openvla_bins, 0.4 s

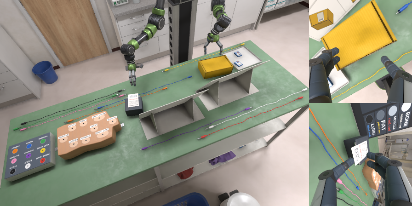R -147 -140 1284, 13 99 -5, -9 -3 -100, 29, tips 0 -24 146, 12 22 147, -12 22 147. L 461 -397 1408, 16 84 52, -88 -12 46, 100, tips 0 59 146, 12 -58 147, -12 -58 147. Base. Camera 1078, -9 -58 -81

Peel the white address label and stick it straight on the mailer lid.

125 128 128 128 126 127 60 128 128 128 128 128 128 128 128 128 128 128 128 128 128 128 203 128 128 128 128 128 128 128 128 128 128 128 128
